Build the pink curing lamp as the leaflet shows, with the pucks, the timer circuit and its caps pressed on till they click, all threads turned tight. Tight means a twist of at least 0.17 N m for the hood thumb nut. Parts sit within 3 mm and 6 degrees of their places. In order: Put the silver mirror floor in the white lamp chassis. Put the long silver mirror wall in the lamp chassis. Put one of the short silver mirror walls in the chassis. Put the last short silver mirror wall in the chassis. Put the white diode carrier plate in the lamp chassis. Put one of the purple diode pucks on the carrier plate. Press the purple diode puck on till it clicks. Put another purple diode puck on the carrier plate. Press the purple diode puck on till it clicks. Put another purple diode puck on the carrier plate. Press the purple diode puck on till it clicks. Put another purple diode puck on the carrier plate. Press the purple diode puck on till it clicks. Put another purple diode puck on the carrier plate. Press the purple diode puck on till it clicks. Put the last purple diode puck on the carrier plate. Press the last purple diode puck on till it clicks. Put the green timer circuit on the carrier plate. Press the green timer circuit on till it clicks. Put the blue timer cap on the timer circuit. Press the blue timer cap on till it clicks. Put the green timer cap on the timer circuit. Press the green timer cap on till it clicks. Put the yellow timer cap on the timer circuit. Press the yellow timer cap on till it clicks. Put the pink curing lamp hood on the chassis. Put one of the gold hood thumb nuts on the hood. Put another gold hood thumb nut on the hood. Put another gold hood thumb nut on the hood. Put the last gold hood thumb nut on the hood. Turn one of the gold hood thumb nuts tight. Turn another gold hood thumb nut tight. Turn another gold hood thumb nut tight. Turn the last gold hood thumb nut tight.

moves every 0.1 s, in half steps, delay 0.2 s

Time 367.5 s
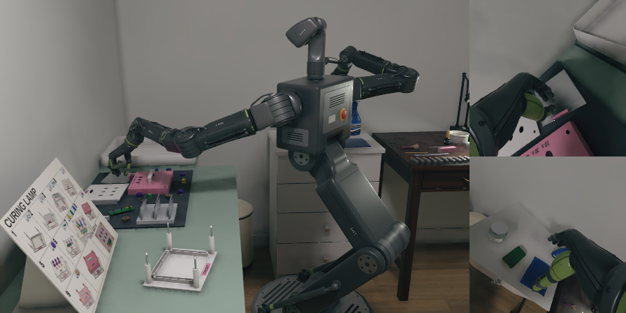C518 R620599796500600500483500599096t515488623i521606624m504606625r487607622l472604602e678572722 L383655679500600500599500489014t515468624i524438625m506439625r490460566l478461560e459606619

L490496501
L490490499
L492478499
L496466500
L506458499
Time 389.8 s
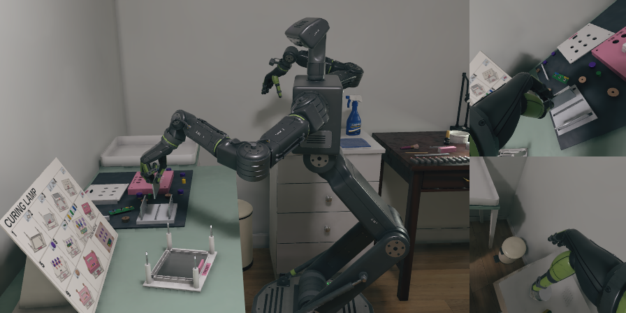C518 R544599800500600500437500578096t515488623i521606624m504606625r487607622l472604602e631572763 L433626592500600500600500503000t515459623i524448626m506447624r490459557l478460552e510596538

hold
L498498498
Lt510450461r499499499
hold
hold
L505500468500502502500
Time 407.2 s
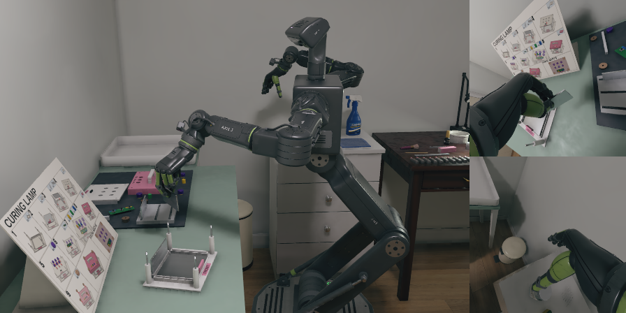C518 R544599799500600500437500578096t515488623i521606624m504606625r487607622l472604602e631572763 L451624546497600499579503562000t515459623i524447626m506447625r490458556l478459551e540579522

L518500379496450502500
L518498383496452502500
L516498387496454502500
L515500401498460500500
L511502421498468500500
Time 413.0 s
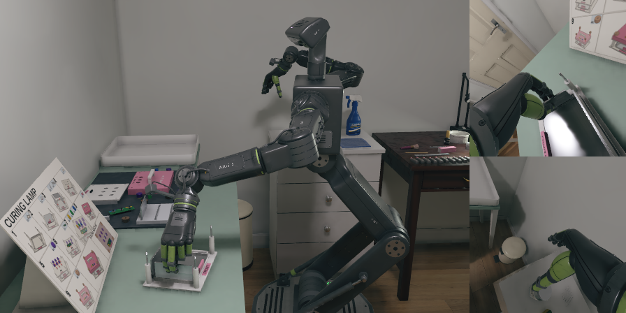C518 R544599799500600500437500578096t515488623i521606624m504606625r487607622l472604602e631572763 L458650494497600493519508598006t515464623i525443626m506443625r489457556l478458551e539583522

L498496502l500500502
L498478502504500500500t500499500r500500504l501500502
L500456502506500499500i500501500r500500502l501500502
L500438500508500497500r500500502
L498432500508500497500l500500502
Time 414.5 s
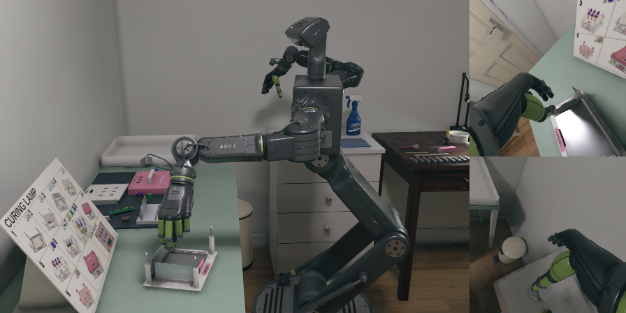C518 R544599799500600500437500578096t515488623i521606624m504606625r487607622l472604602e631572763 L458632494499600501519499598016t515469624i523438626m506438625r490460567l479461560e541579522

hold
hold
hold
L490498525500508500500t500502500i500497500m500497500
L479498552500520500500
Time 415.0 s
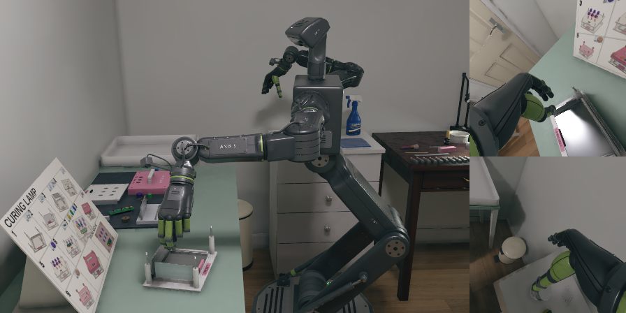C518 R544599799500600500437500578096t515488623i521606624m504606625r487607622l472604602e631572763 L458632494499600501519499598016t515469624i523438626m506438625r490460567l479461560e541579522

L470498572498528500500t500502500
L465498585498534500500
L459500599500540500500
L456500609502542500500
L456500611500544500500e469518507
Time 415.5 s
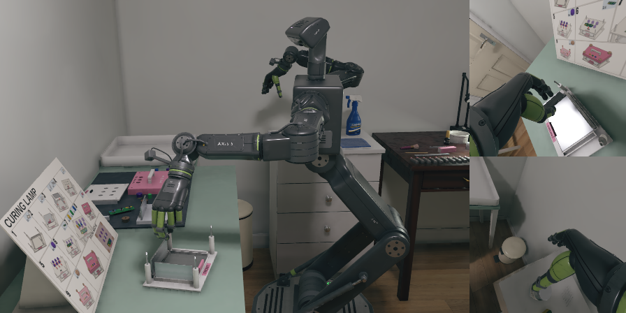C518 R544599799500600500437500578096t515488623i521606624m504606625r487607622l472604602e631572763 L452632512499600500542500591021t515471624i523435626m506435625r490460567l479461560e539581522

L456500611500544500500e463520513
L454498610500544500500e458526516
L454500610500544498500e454528520
L456500611502544500500e452528524
L456500611502544500500e452526526
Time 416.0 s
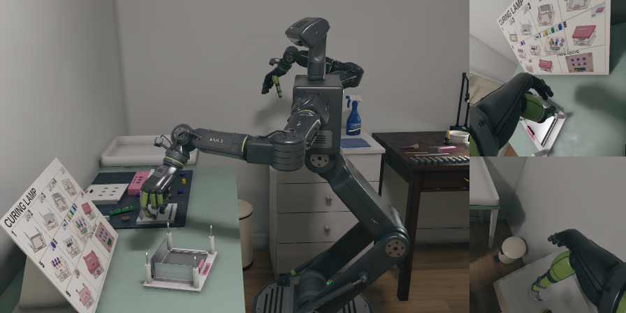C518 R544599799500600500437500578096t515488623i521606624m504606625r487607622l472604602e631572763 L440632542500600500575500566021t515471624i523435626m506435625r490460567l479461560e528588526

L456500609500544500500e447524532
L456500609500544500500e445524537
L459500607500542500500e446522540
L459502603500540500500
L464504589502536500500
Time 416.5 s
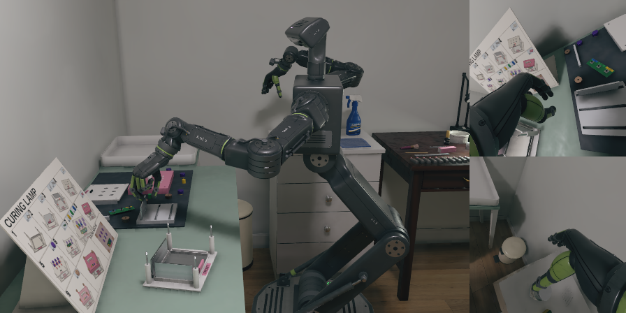C518 R544599800500600500437500578096t515488623i521606624m504606625r487607622l472604602e631572763 L429631573500600500596500529021t515471624i523435626m506435625r490460567l479461560e513594536

L472510570502530500500
L484522541500518500500
L494532518
L498524504
L498508498502500502500
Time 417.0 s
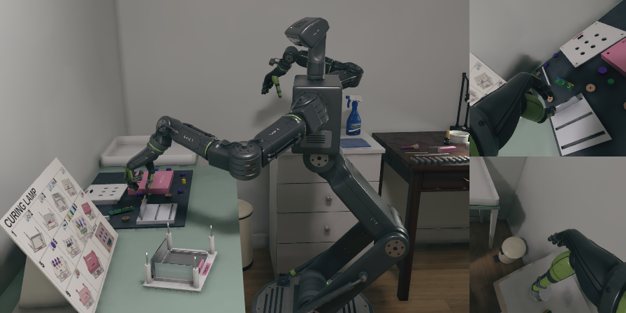C518 R544599800500600500437500578096t515488623i521606624m504606625r487607622l472604602e631572763 L422635592501600500600499503021t515471624i523435626m506435625r490460567l479461560e505599544

hold
hold
L502498500500500500500
hold
L500500498
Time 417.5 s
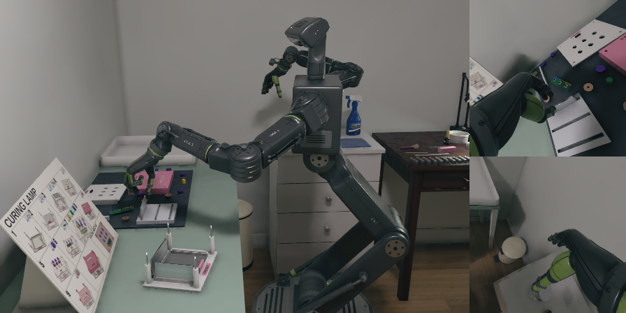C518 R544599800500600500437500578096t515488623i521606624m504606625r487607622l472604602e631572763 L421637592500600501600500503021t515471624i523435626m506435625r490460567l479461560e506599544

hold
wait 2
L500498498
L502498496
hold
hold
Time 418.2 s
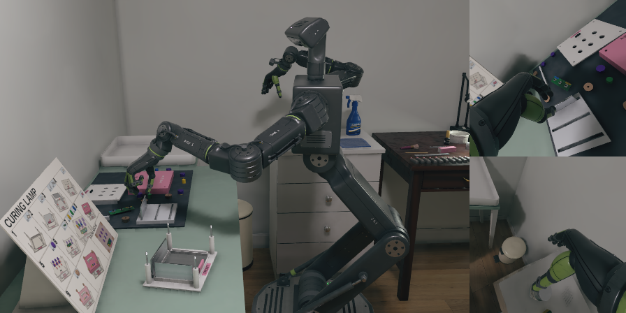C518 R544599800500600500437500578096t515488623i521606624m504606625r487607622l472604602e631572763 L422637592500600501600500503021t515471624i523435626m506435625r490460567l479461560e506599543

hold
L500520500
L500538500
L500540500
L498532498
L500528498
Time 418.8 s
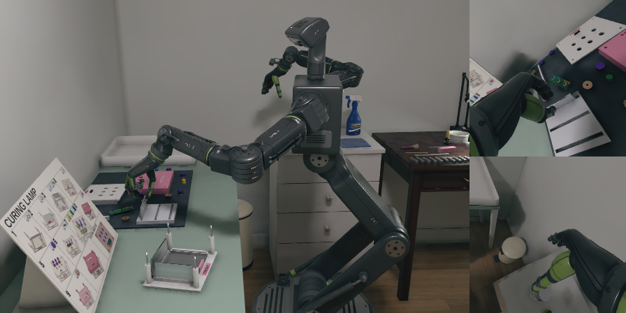C518 R544599800500600500437500578096t515488623i521606624m504606625r487607622l472604602e631572763 L422643592500600501600500503021t515471624i523435626m506435625r490460567l479461560e507602544

L502522498
L500512498
hold
L500500500
Lt500495500i500506500m500504500
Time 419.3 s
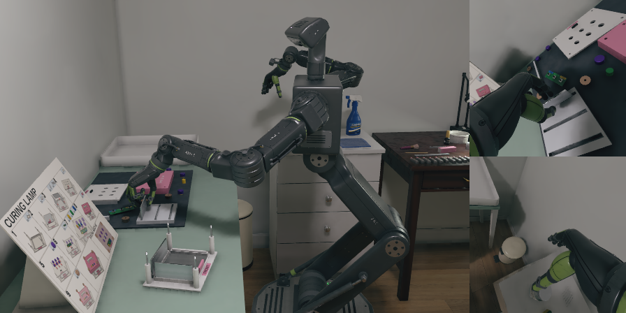C518 R544599800500600500437500578096t515488623i521606624m504606625r487607622l472604602e631572763 L422649591500600501600500503021t515471624i523435626m506435625r490460567l479461560e507603544

hold
Li500506499m500504500
Lt500496500i500506499m500504500
Li500505500m500504500
Lt500496500m500504500
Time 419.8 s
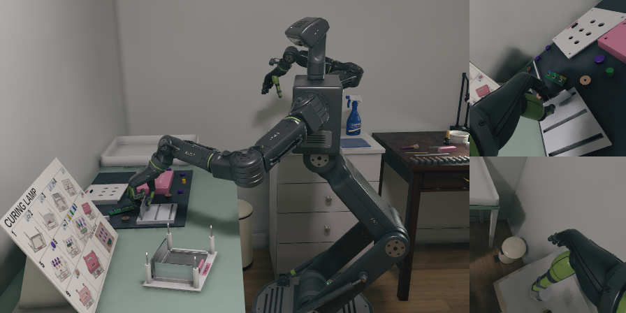C518 R544599800500600500437500578096t515488623i521606624m504606625r487607622l472604602e631572763 L422649592500600501600500503010t515466624i524443625m506440625r490460567l479461560e507603544

Lt500496500i500504500m500504500
Lt500496500i500504500m500504500
Lt500501500i500501500m500505500
Lm500505500
Lt501487495i498507497m500504497r500500499
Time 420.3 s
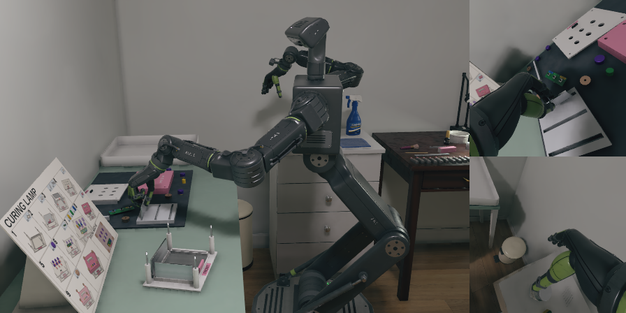C518 R544599800500600500437500578096t515488623i521606624m504606625r487607622l472604602e631572763 L422648592500600501600500503002t515463625i524446626m506446625r490460567l479461560e507603544

Lt505463482i495518492m499513492r500500497l500500498
Lt509448464i493527485m498521484l501500497
Lt510447459i490529482m498525482r500500497
Lr500500497l501499497
L500494500i490530481r500500497
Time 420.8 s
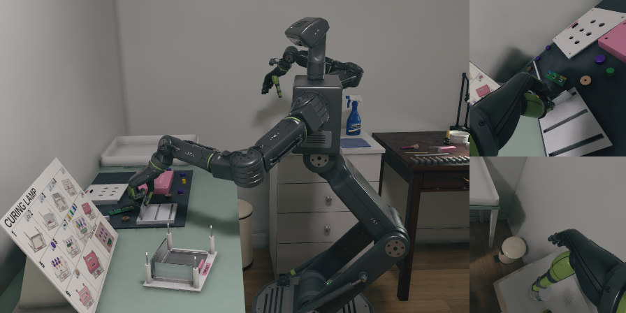C518 R544599800500600500437500578096t515488623i521606624m504606625r487607622l472604602e631572763 L422649592500600501600500503000t516460624i525448626m506448624r490460564l479461557e507603544

L500486500r500500497l500500498
L502472500t509449460r500500497l500500498
L502458498
L500442498i490531481r500499497l500499498e492476497
L500432500e490470497
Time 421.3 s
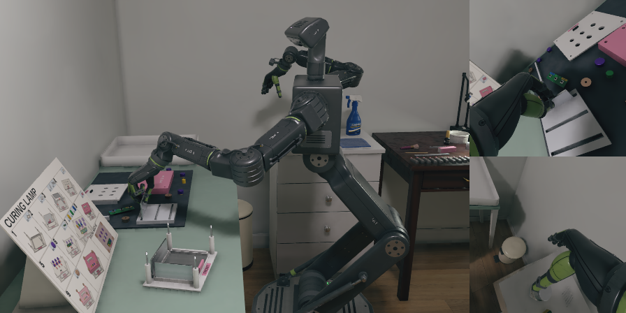C518 R544599800500600500437500578096t515488623i521606624m504606625r487607622l472604602e631572763 L422643592500600501600500503000t516459623i524448626m506448624r490460559l479460553e507602544

L500430500
L500436500r500499499l500499499
L500448500
L500462500
L500480500r500499499
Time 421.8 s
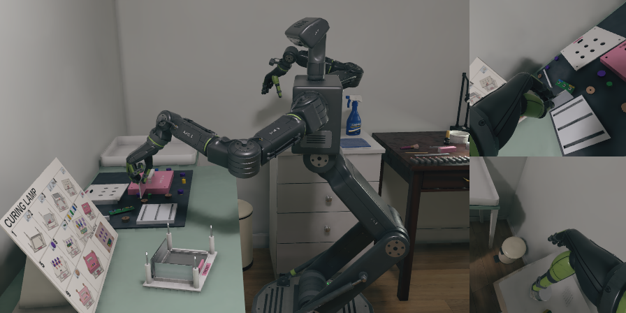C518 R544599800500600500437500578096t515488623i521606624m504606625r487607622l472604602e631572763 L422626592500600501600500503000t516460623i524448626m506448624r490459557l478459552e504595543

hold
hold
L500498498
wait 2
L512500483500490500500
L525500462500478500500
L537498443500468502500
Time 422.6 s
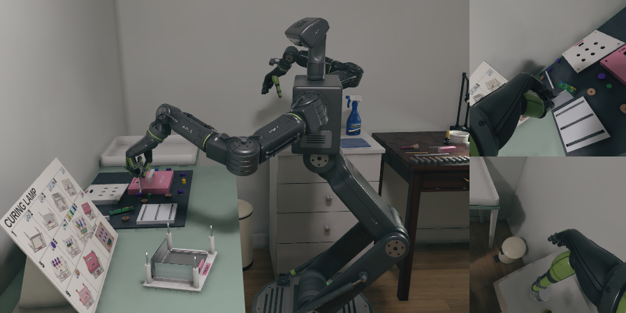C518 R544599800500600500437500578096t515488623i521606624m504606625r487607622l472604602e631572763 L422624591500600501600500503000t516460623i524448626m506448624r490458556l478459551e505594543

L546498432500460502500
L557500419500450500500i490532480r500499499
L564500407500444500500
L569500398500440502500
L571498394500436502500
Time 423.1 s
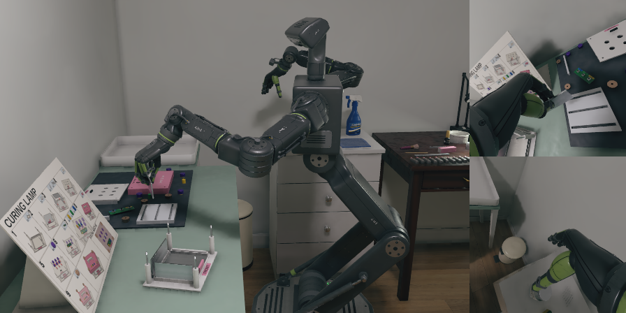C518 R544599800500600500437500578096t515488623i521606624m504606625r487607622l472604602e631572763 L434624573498600500591501540000t516460623i524448626m506448624r490457556l478459551e517591532

L571498394500434500500
L571500396498436500500
L565500403498442500500
L558500415500448500500
L548500430500456500500
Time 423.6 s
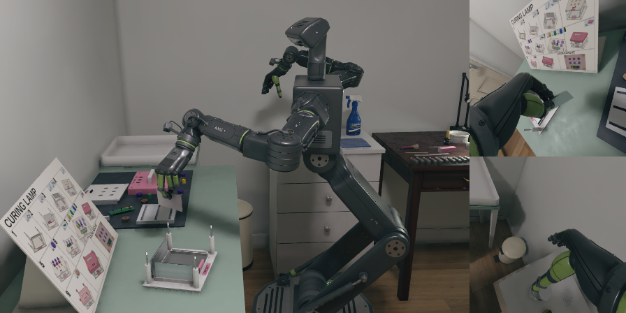C518 R544599799500600500437500578096t515488623i521606624m504606625r487607622l472604602e631572763 L454624544497600498553503585000t516460623i524448626m506448624r490457556l478459551e534583524

L539500443498464500500
L526506458498474498500
L514510475498484498500
L507508489
L500502496500498500500
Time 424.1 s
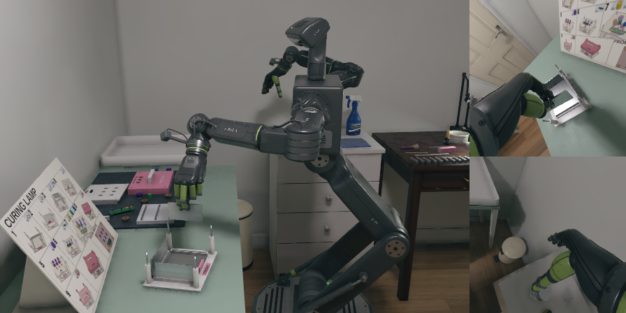C518 R545599799500600500437500578096t515488623i521606624m504606625r487607622l472604602e631572763 L465625528497600497521503598000t516460623i524448626m506448624r490457556l478459551e541578522

L498500502
hold
hold
hold
Lt509449461i490532479m498524483
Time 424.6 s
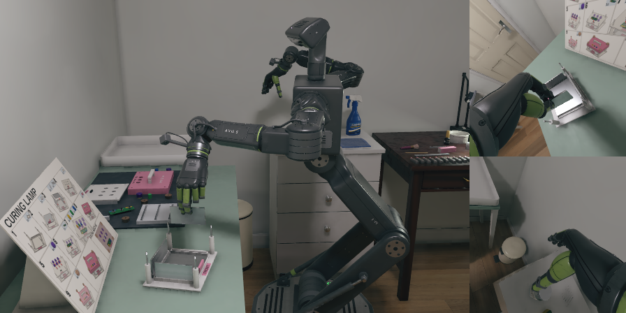C518 R544599799500600500437500578096t515488623i521606624m504606625r487607622l472604602e631572763 L465626527498600497519504598000t516460623i524448626m506448624r490457556l478459551e542578522

hold
hold
L496500502
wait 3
L498506502498500496500
L496518502499500490500
L496538502
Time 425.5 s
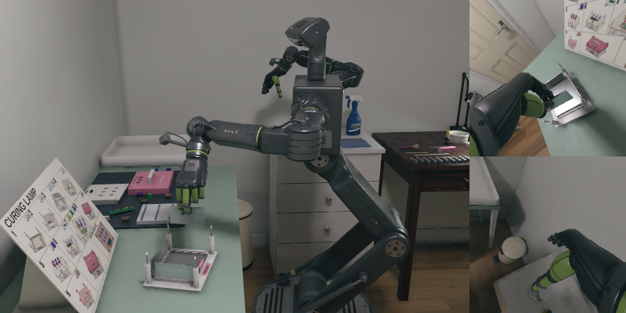C518 R545599799500600500437500578096t515488623i521606624m504606625r487607622l472604602e631572763 L465626527499600496519504598000t515460623i524448626m506448624r490457556l478459551e541579522

L496554500
L498560500
L500556500
L500544500
L498532500i490533478
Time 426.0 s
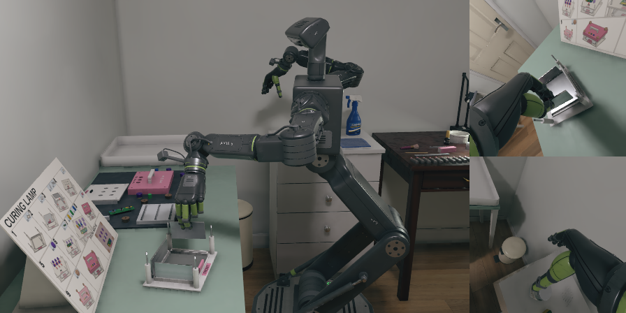C518 R544599799500600500437500578096t515488623i521606624m504606625r487607622l472604602e631572763 L465640527502600496519503598000t515460623i524448626m506448624r490457556l478459551e538582522

L498516502
L498506502
hold
hold
hold
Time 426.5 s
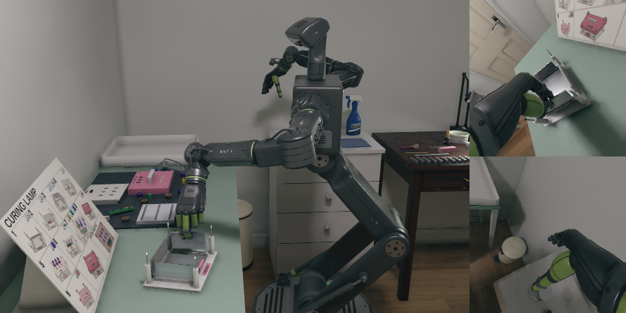C518 R544599799500600500437500578096t515488623i521606624m504606625r487607622l472604602e631572763 L464645527502600497519503598000t515460623i524448626m506448624r490457556l478459551e538583523

L500500500
L502500498
L502504498
L500510500
L498512502
L498510502
L498506500
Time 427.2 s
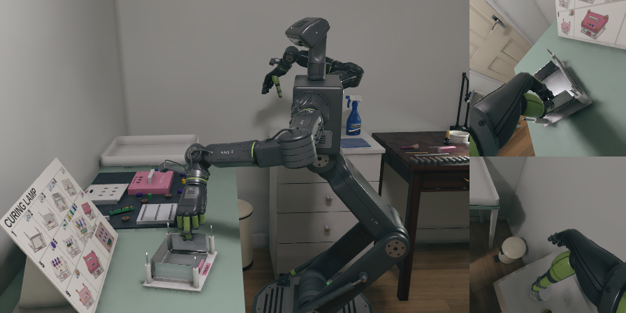C518 R544599799500600500437500578096t515488623i521606624m504606625r487607622l472604602e631572763 L465647527502600496519503598000t515460623i524448626m506448624r490457556l478459551e538583523

hold
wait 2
L498500502
L496500502500500502500
L496502500500500504500t509450462i490534477m498523484
L500504500501500506500
